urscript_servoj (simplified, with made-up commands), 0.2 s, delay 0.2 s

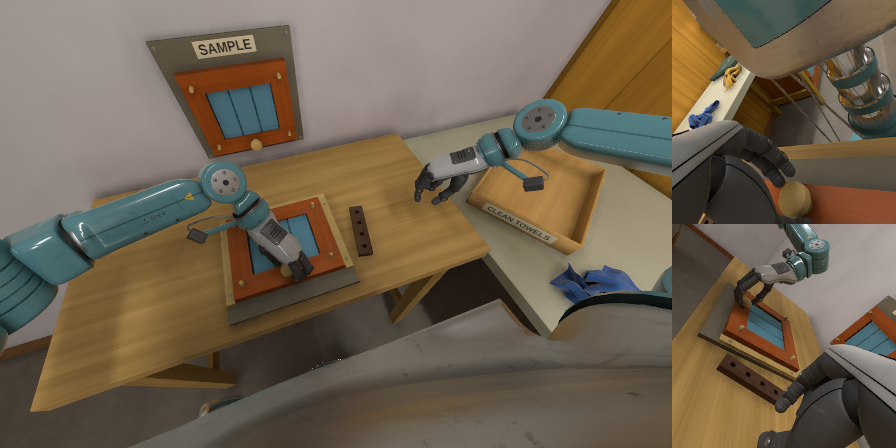R joints 67 87 -79 109 125 -47 -64, 390 -338 987, 5 13 -99, 41 90 14, 13, tips 15 27 125, 15 67 126, 6 43 74. L joints 74 19 -88 88 -75 73 106, 360 3 922, 0 1 -100, 73 68 1, 42, tips 15 -18 124, 24 -75 125, 7 -75 125. Torso joints 358. Base. Camera 119 -24 1403, 54 -19 -82, -33 -94 0
right: servoj([1.1670, 1.5219, -1.3703, 1.9039, 2.1747, -0.8148, -1.1234])
right: rq_move(221)
right: set_thumb([0.015, 0.027, 0.125])
right: set_index([0.015, 0.067, 0.126])
right: set_middle([0.006, 0.043, 0.074])
left: servoj([1.2914, 0.3295, -1.5316, 1.5425, -1.3030, 1.2711, 1.8525])
left: rq_move(144)
left: set_thumb([0.015, -0.018, 0.124])
left: set_index([0.024, -0.075, 0.125])
left: set_middle([0.007, -0.075, 0.125])
set_torso([0.358])
set_base([0.000, 0.000, 0.0000])

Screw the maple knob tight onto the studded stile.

right: servoj([1.1690, 1.5234, -1.3685, 1.9050, 2.1737, -0.8175, -1.1209])
right: rq_move(220)
right: set_middle([0.006, 0.043, 0.073])
left: servoj([1.2518, 0.5211, -1.5434, 1.8555, -1.6579, 0.9228, 2.6297])
set_torso([0.357])
